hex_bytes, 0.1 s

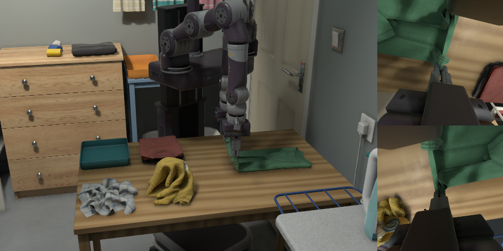R 165 708 1451, 0 100 1, 99 0 13, 4. L 148 708 1589, 0 100 0, -99 0 -13, 8. Base. Camera 792, 0 38 92, 100 1 0

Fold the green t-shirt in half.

7FF8937B1800800800EF87FD7707B8800800800EF4800800800
